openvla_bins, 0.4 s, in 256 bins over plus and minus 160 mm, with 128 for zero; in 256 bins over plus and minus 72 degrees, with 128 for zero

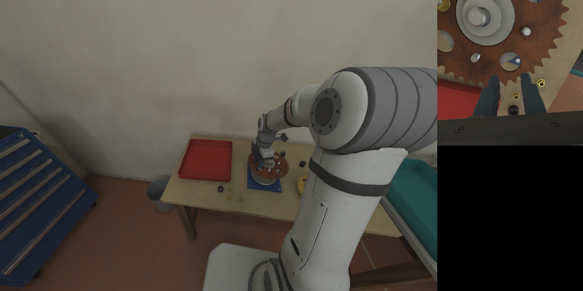R 190 83 697, 0 74 67, 25 65 -72, 26. Base. Head 10 42. Camera 703, 0 -74 -67

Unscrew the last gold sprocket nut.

170 80 158 128 169 165 61 128 128 128 128 128
